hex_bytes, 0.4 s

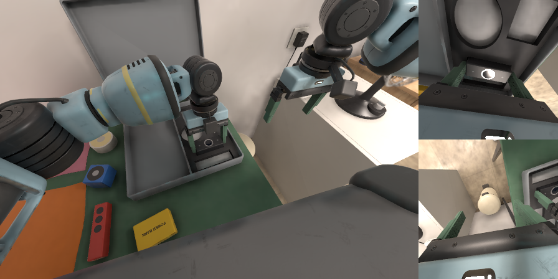R 211 275 283, 0 100 0, -96 0 -26, 110. L -2 381 256, 7 98 -20, 94 0 35, 89. Base. Camera 419, 0 81 58, 100 0 0

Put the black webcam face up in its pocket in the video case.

8008008008008008000008008008008008008000D4800800800
